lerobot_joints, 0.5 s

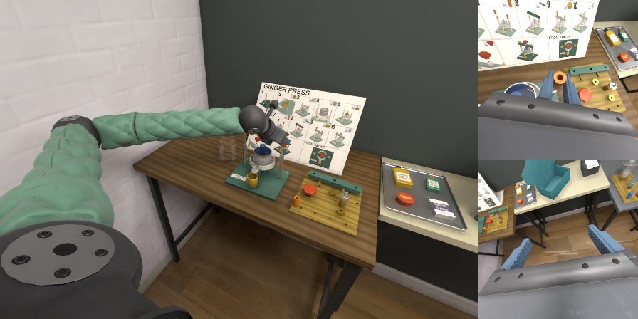R joints -19 62 66 137 -89 90 16, 464 -550 417, 74 20 -65, 21 -98 -6, 110. L joints 60 74 -63 120 -131 49 44, 782 401 193, 77 -17 -62, -21 -98 0, 18. Torso joints 724. Base. Head 41 35. Camera 124 57 613, 62 53 -58, 65 -76 0
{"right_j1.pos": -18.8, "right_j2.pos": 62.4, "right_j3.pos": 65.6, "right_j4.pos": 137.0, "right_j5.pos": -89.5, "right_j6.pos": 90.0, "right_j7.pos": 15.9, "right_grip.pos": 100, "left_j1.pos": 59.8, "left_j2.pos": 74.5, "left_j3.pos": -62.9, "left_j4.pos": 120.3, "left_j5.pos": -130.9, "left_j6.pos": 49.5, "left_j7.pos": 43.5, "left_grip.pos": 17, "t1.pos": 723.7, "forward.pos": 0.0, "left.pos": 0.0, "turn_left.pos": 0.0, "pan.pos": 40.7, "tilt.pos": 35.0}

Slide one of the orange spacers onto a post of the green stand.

{"right_j1.pos": -18.8, "right_j2.pos": 62.4, "right_j3.pos": 65.6, "right_j4.pos": 137.0, "right_j5.pos": -89.5, "right_j6.pos": 90.0, "right_j7.pos": 15.9, "right_grip.pos": 100, "left_j1.pos": 58.7, "left_j2.pos": 74.3, "left_j3.pos": -63.1, "left_j4.pos": 120.1, "left_j5.pos": -132.1, "left_j6.pos": 48.6, "left_j7.pos": 44.1, "left_grip.pos": 11, "t1.pos": 723.7, "forward.pos": 0.0, "left.pos": 0.0, "turn_left.pos": 0.0, "pan.pos": 40.7, "tilt.pos": 35.0}
